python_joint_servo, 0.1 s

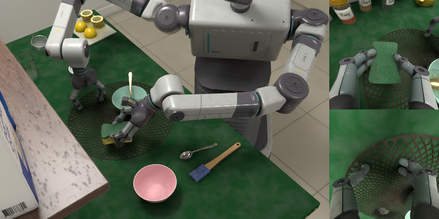R joints 67 117 -47 114 -72 79 48, 452 -518 18, 0 0 -100, -70 71 1, 66, tips 0 -42 146, 12 41 146, -12 41 147. L joints 109 -11 -75 61 -98 51 -98, 625 -367 76, 18 -74 -65, -97 -24 0, 39, tips 0 29 146, 12 -25 147, -12 -28 147. Torso joints 41. Camera 1399 -53 1006, -68 -13 -72, -15 99 -4
right.servo_j([1.168, 2.049, -0.820, 1.988, -1.260, 1.384, 0.842])
right.gripper.move(0.066)
right.move_thumb(0.000, -0.042, 0.146)
right.move_index(0.012, 0.041, 0.146)
right.move_middle(-0.012, 0.041, 0.147)
left.servo_j([1.903, -0.191, -1.311, 1.058, -1.710, 0.893, -1.719])
left.gripper.move(0.039)
left.move_thumb(0.000, 0.029, 0.146)
left.move_index(0.012, -0.025, 0.147)
left.move_middle(-0.012, -0.028, 0.147)
torso.move(0.041)

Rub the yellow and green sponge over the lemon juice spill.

right.servo_j([1.168, 2.052, -0.825, 1.995, -1.267, 1.375, 0.845])
right.move_thumb(0.000, -0.043, 0.146)
left.servo_j([1.853, -0.187, -1.347, 1.065, -1.743, 0.835, -1.717])
left.gripper.move(0.024)
left.move_thumb(0.000, 0.023, 0.145)
left.move_index(0.012, -0.023, 0.147)
left.move_middle(-0.012, -0.023, 0.147)
